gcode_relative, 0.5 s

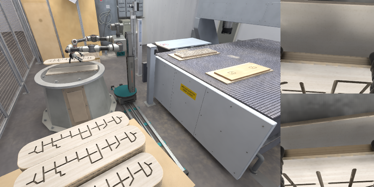R 732 -118 915, -1 25 -97, -100 2 1, 126, tips 0 -76 145, 23 103 129, 0 74 147, -23 103 129. L 736 111 914, -3 -25 -97, 100 -1 -2, 126, tips 0 74 145, 23 -103 129, 0 -74 147, -23 -102 129. Base. Camera 264 2375 1679, -19 -82 -53, -97 23 0

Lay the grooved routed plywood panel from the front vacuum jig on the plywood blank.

T1 G91 G1 X-3.8 Y30.8 Z-84.7 A0.1 B-0.3 C2.5 S116.3
T1 M100 (thumb) 0.0 2.4 1.3
T2 G91 G1 X-13.6 Y31.0 Z-84.6 A0.3 B-0.3 C3.0 S114.7
